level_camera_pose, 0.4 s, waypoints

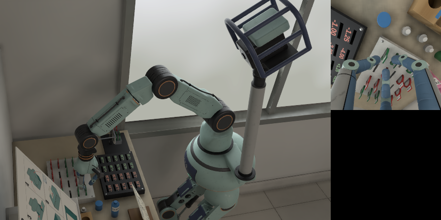R -167 1299 1175, 0 100 -1, -95 -1 -30, 27, tips 0 -21 146, 18 11 147, -18 11 147. Base. Camera 1383, 8 60 80, 99 -12 0
R458825544500600499405499470027t500500500i500500500m500500500 B500500500

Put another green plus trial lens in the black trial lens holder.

R458829544500600499405499470014t500507500i493495500m506496500
